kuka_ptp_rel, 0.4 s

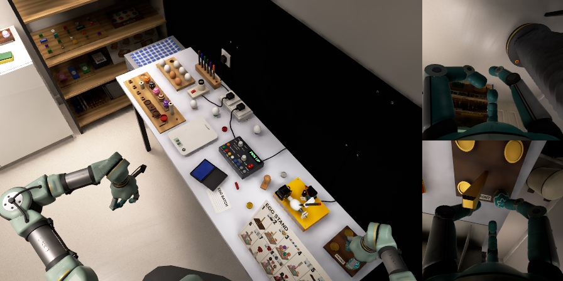R joints 85 75 -107 84 -112 81 -44, 426 -554 100, 0 0 -100, -87 -50 0, 49, tips 0 -33 146, 28 16 146, -28 16 147. L joints 103 61 -97 119 -118 110 -68, 419 299 267, 0 0 -100, -1 -100 0, 10, tips 0 0 147, 16 -10 109, -16 -10 108. Torso joints 393. Base. Camera -30 -96 1362, 57 12 -81, 19 -98 0

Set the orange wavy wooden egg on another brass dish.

R: PTP_REL {A1 8.75, A2 -6.06, A3 1.00, A4 11.44, A5 -3.76, A6 11.55, A7 12.32}
R: GRIP(48.4)
L: PTP_REL {A1 0.06, A2 -0.03, A3 0.02, A4 0.02, A5 0.02, A6 0.07, A7 0.01}
L: GRIP(9.8)
